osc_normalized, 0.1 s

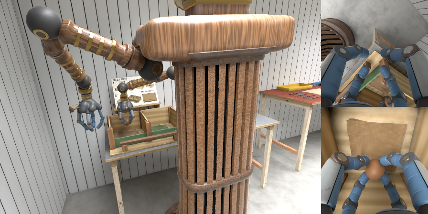R 623 342 151, 0 1 -100, 72 69 0, 40, tips 0 -28 178, 30 0 178, -1 31 179, -29 0 179. L 323 583 269, 0 0 -100, 11 99 0, 44, tips 0 32 179, 31 0 179, 0 -32 179, -31 0 179. Base. Camera -782 474 683, 91 -28 -30, -31 -95 -7

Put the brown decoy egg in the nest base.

[-0.001, 0.005, -0.030, 0.000, 0.000, 0.000, 0.75, 0.000, 0.000, 0.000, 0.000, 0.000, 0.000, 0.000, 0.000, 0.000, 0.000, 0.000, 0.000, 0.000, 0.000, 0.000, 0.000, 0.000, 0.000, 0.55, 0.000, 0.000, 0.000, 0.000, 0.000, 0.000, 0.000, 0.000, 0.000, 0.000, 0.000, 0.000, 0.000, 0.000, 0.000]
